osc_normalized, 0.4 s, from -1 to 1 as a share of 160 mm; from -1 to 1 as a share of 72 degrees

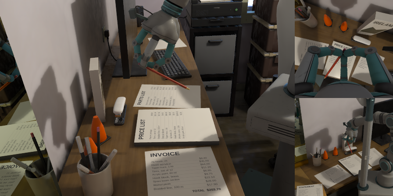R 450 332 256, 34 33 -88, 47 -87 -15, 4, tips 0 -15 160, 9 6 161, -9 5 161. Camera -105 968 590, 58 -67 -47, -78 -63 -5

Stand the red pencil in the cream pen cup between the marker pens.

[-0.123, 0.287, 0.207, 0.122, -0.153, 0.108, 1.00, 0.000, 0.000, 0.000, 0.000, 0.000, 0.000, 0.000, 0.000, 0.000]
